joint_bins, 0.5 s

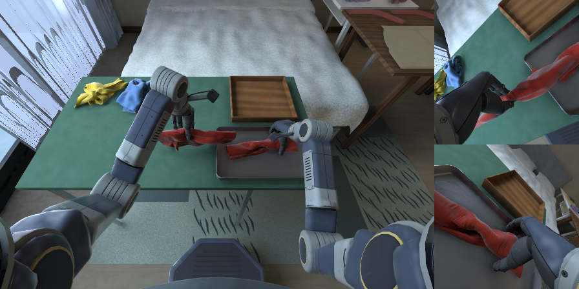R joints 29 16 -23 89 16 -68 -15, 510 -238 819, 0 0 -100, 99 17 0, 85, tips 15 -3 125, 21 97 125, 4 96 125, -13 97 122, -28 97 106. L joints 9 40 -35 87 17 -107 28, 472 95 917, -37 0 -93, -93 0 37, 0, tips 15 -35 126, 23 -51 126, 4 -50 125, -13 -48 122, -28 -49 109. Torso joints 600. Base. Head 0 57. Camera 72 0 1452, 56 0 -83, 0 -100 0

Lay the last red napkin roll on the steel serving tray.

128 128 128 128 128 128 128 132 128 142 128 129 112 128 128 110 128 128 111 128 128 112 131 128 128 128 128 128 128 128 0 128 128 128 128 128 128 128 128 128 128 128 128 128 128 128 128 128 128 128 128 128
